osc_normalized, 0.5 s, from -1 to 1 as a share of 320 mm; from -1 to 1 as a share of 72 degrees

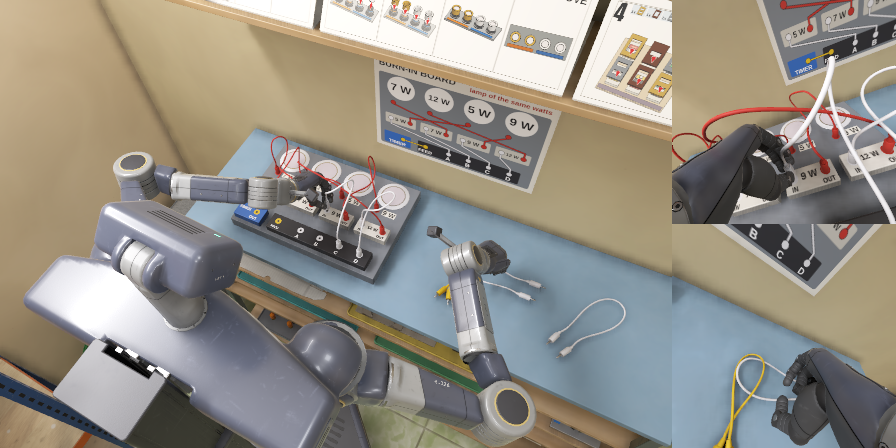R 530 -350 54, 0 0 -100, 93 -37 0, 6, tips 17 32 106, 18 62 108, 6 43 75, -10 40 66, -22 39 60. L 524 74 98, 13 -29 -95, -99 -13 -9, 4, tips 14 -37 124, 24 -58 126, 6 -56 125, -10 -43 56, -22 -41 51. Base. Camera -112 -419 1202, 44 33 -83, 47 -88 -9

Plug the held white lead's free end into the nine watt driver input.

[0.000, 0.000, 0.000, 0.000, 0.000, 0.000, 0.87, 0.000, 0.000, 0.000, 0.000, 0.000, 0.000, 0.000, 0.000, 0.000, 0.000, 0.000, 0.000, 0.000, 0.000, 0.000, -0.004, 0.009, -0.023, 0.021, -0.026, 0.000, 1.00, 0.000, 0.000, 0.000, 0.000, 0.000, 0.000, 0.000, 0.000, 0.000, 0.000, 0.000, 0.000, 0.000, 0.000, 0.000, 0.000, 0.000, 0.000]
